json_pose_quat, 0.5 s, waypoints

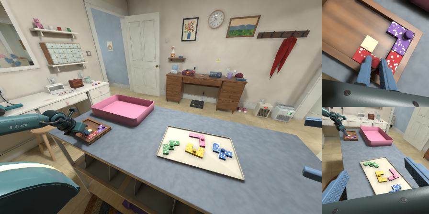R 363 -176 324, 39 88 -28, 88 -28 38, 110. L 378 635 47, 49 15 -86, 28 -96 -1, 16. Base. Camera 113 36 487, 80 35 -48, 40 -92 0
{"right": {"position": [0.363, -0.176, 0.324], "rotation": [0.220, -0.569, -0.560, -0.560], "gripper": 0.110}, "left": {"position": [0.378, 0.635, 0.047], "rotation": [0.044, -0.955, -0.136, -0.261], "gripper": 0.016}, "base": [0.000, 0.000, 0.000]}

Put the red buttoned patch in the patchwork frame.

{"left": {"position": [0.378, 0.634, 0.044], "rotation": [0.040, -0.954, -0.137, -0.263], "gripper": 0.026}}
